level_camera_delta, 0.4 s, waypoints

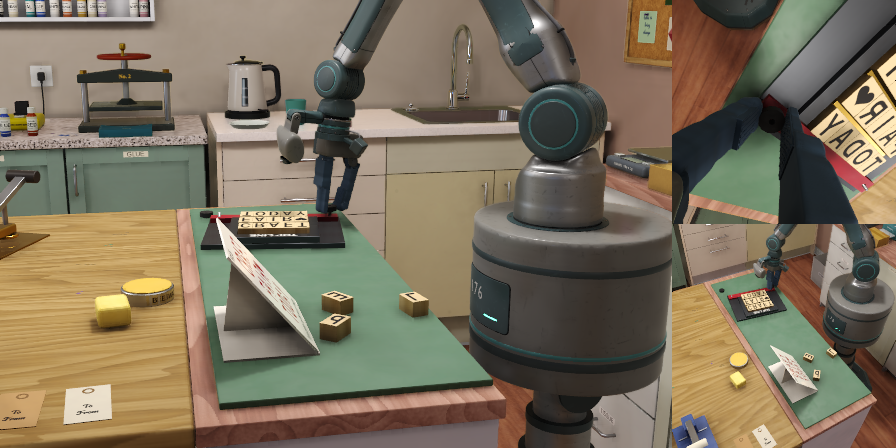R -23 378 1646, -12 99 -7, -86 -14 -50, 25. Base. Camera 429, 0 24 97, 100 0 0

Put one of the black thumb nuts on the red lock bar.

R498500509500599499494 B500500500
